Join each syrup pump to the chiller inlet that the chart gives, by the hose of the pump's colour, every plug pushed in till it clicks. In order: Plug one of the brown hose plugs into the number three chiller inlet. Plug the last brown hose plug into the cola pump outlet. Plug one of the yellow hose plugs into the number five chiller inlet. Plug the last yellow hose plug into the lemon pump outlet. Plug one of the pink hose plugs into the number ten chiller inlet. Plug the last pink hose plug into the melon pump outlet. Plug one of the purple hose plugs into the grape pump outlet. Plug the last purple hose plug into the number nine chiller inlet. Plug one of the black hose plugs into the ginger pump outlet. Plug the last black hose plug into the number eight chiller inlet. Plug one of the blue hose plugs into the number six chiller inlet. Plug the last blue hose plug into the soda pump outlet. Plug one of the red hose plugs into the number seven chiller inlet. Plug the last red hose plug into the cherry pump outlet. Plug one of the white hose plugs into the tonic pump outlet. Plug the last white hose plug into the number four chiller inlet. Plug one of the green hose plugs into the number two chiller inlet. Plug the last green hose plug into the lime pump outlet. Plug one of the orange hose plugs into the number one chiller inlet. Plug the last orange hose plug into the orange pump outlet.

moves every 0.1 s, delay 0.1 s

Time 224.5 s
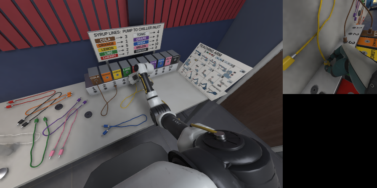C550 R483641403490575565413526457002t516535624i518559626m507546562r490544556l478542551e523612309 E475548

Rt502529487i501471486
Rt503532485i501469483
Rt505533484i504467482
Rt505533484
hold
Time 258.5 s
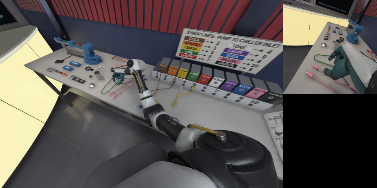C550 R451624380458587476422478558016t515525624i515569625m507543574r490540566l478539560e515611307 E475548

R473540485480514495500
R485529491488510494500
R494514496495506496500
R498504498
hold
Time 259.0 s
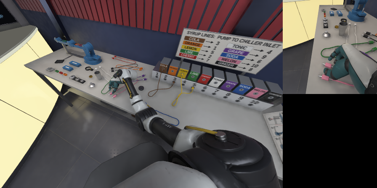C550 R441640375457582461433500574016t515525624i515569625m507543574r490540566l478539560e505611302 E475548

hold
R497505502
R495512506
R495516505
R498514502
R500511499
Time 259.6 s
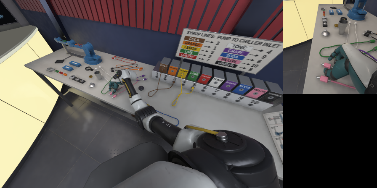C550 R439644377457582462433500575016t515525624i515569625m507543574r490540566l478539560e505609304 E475548

R500506498
R500502498
hold
hold
hold
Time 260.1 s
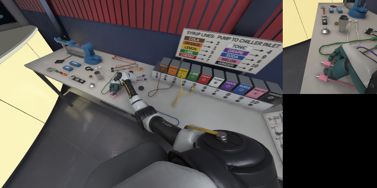C550 R439648377457582462433500575016t515525624i515569625m507543574r490540566l478539560e505610303 E475548

Rt500504500i500495500
hold
R499499499t499504500i500494500
Rt499504500i500494500
Ri500494500
Rt500504500i501494500
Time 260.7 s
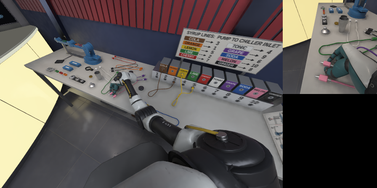C550 R439648377457582462433500575007t516530624i515561626m507543575r490540566l478539560e505610304 E475548

Rt500504500i501494500
Rt499501499i500497499
Rt500514495i502486494m500500498r500500498l501500499
Rt502526489i505474487m500500497r500500497l501500497
Rt502527489m500500497r500500497
Rt501518494i503484493m500500497r500500497l501500497
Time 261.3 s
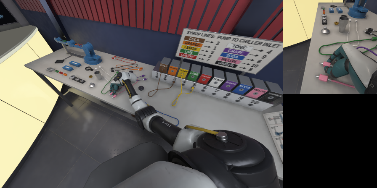C550 R439648377457582462433500575003t516532624i516557625m507544573r490540565l479539559e505610304 E475548

Rt501515495i503486494m500500497r500500497
Rm500500497r500500497l500500498
Ri502485494m500500497r500500497l500500498
hold
Rm500500497r500501497l500501498
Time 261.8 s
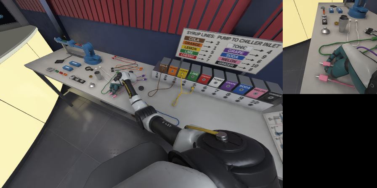C550 R439648377457582462433500575003t516533624i517557625m507544568r490540560l479539554e505610303 E475548

R500495499
R500485499m500500497l500501498
R500471500
R499455501500499501500m500501498r500501499l500501499
R500445503500499502500
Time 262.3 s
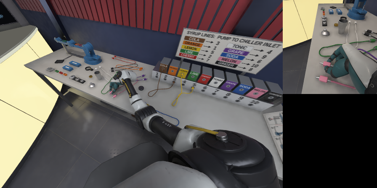C550 R440643377457582462433500575003t516533624i516557625m507544564r490541557l478541552e505610303 E475548

R501441504500499502500
R503441505500500502500r499502499
R504440506501501502500
R505440507502502502500
R505441507503503503500
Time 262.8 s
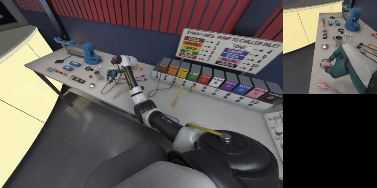C550 R440618380455581462433498574003t516533624i516557625m507545563r490543556l478542551e504603309 E475548

R506441507504504503500
R507442507505505504500
R508442506505506504500
R508442506506507505500
R509441506506508505500
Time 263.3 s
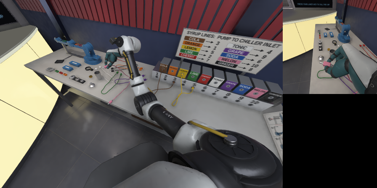C550 R444587385447580472440488579003t516533624i516557625m507545563r490543556l478542551e504595315 E475548

R509442506506508506500
R510442506506508507500
R510442505506508508500
R511442504506509508500
R512442503506509509500
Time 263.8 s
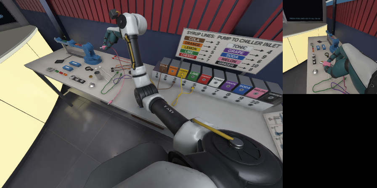C550 R448558389436576488454474585003t516533624i516557625m507545563r490543556l478542551e504586321 E475548

R512442503507510510500
R513443503507510511500
R513444502507509512500
R514444501507509513500
R515444500507509513500
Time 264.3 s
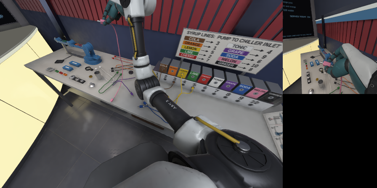C550 R454529392423563508474458587004t516533624i516557625m507545563r490543556l478542551e505577325 E475548

R516444499506509514500
R516445498506509515500
R518446497507509516500
R520447496507509516500
R523449493507508517500
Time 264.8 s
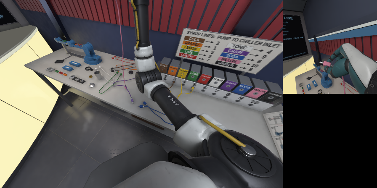C550 R462501393413541526500445583004t516533624i516557625m507545563r490543556l478542551e505569327 E475548

R528452489507508518500
R534459484506508518500
R540466480505509518500
R544473476504509517500t502517495i503483494
R545479473504508516500t502520493i504480492
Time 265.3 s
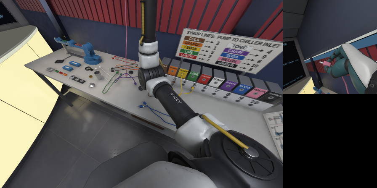C550 R478479389410510542529441575004t516533624i516557625m507545563r490543556l478542551e509566329 E475548

R540485474503507514500t502524491i504477490
R533490478502506512500t502527489i501473487
R518494487t505530487i499471484
R505497494501501502500t507533485i503468482
Rt507533484i505469482
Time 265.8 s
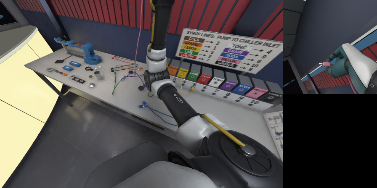C550 R496471379415489552549446568003t514533624i518556625m507545563r490543556l478542551e514570330 E475548

Ri506469483
R499498498
hold
hold
R499498497
